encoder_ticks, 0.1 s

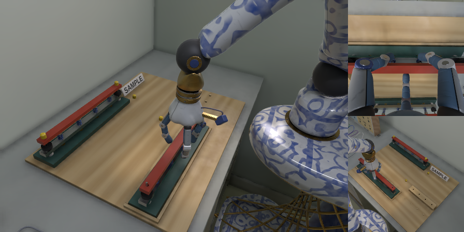R joints -61 27 -25 112 18 44 -35, 382 279 93, 0 2 -100, 49 87 2, 59, tips 0 -38 146, 33 19 146, -32 19 147. Torso joints 544. Base. Camera 217 749 564, 31 -73 -61, -90 -43 6
1352,2353,1759,3322,2248,2549,1649,59,0,-38,146,33,19,146,-32,19,147,544,0,0,2048

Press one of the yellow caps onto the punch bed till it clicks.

1347,2337,1753,3315,2236,2570,1659,59,0,-37,146,33,19,146,-32,19,147,544,0,0,2048
